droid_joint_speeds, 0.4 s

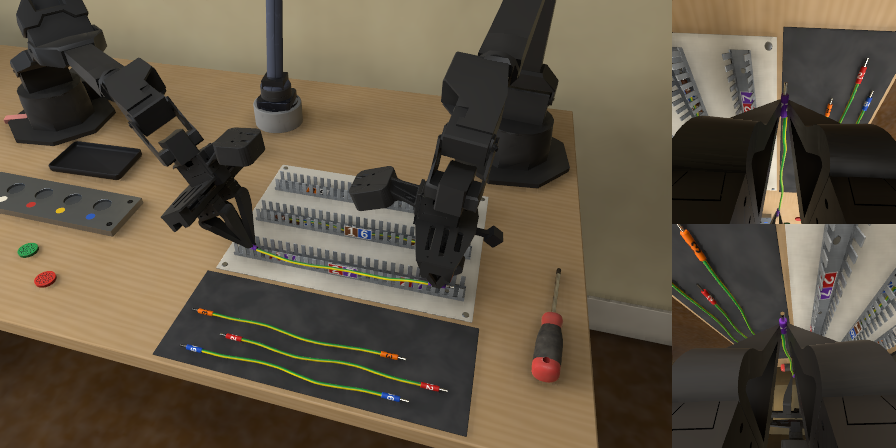R joints 51 54 36 16 61 -33, 451 85 82, 12 53 -84, -98 19 -2, 5. L joints 16 21 89 3 71 -83, 484 338 82, -2 -5 -100, 99 -14 -1, 5. Camera 941 306 566, -74 -15 -66, -18 98 -2

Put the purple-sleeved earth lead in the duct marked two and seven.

[0.16, -0.09, 0.20, -0.13, 0.20, 0.03, 0.98, 0.12, -0.34, 0.61, -0.04, -0.29, 0.17, 0.98]
